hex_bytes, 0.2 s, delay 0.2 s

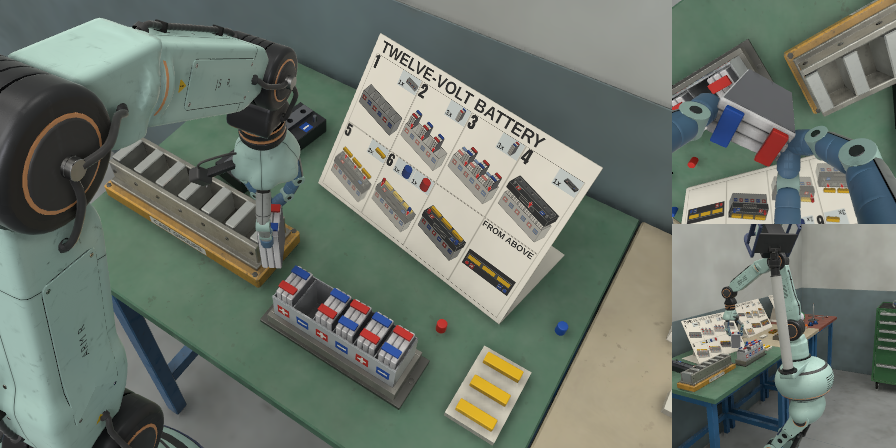R -89 730 570, -1 100 2, 5 -2 100, 35, tips 0 -58 146, 5 7 144, -5 7 144. Base. Camera 938, 0 80 59, 100 -1 0

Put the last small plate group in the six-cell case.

68D7858247FD7FBA09DBB800800800800800800800800800800800800
